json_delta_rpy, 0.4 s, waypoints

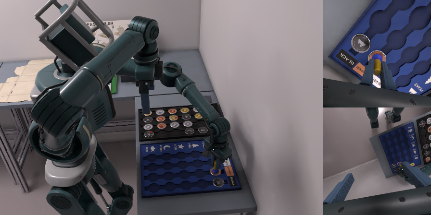R 318 -152 518, 0 0 -100, 0 100 0, 110. L 552 19 55, 0 0 -100, -65 76 0, 15. Base. Camera 437 -905 1059, -9 79 -61, 100 8 -4

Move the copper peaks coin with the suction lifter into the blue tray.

{"right": {"position": {"x": -0.1, "y": 0.0, "z": -0.3}}, "left": {"position": {"x": -0.7, "y": 3.4, "z": -6.8}, "rotation": {"roll": -3.9, "pitch": -0.8, "yaw": 0.0}, "grip": 0.00}}
